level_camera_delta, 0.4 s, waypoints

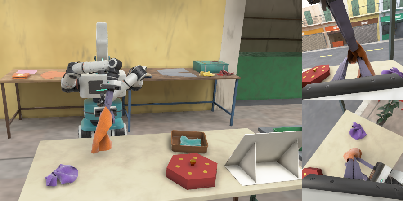R -226 510 1418, -14 93 -34, -63 19 76, 2. L -211 569 1403, 29 5 -96, -96 0 -29, 38. Base. Camera 1606, 1 30 95, 100 -4 0

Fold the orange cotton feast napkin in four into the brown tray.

R500500500500500500498 L500500500
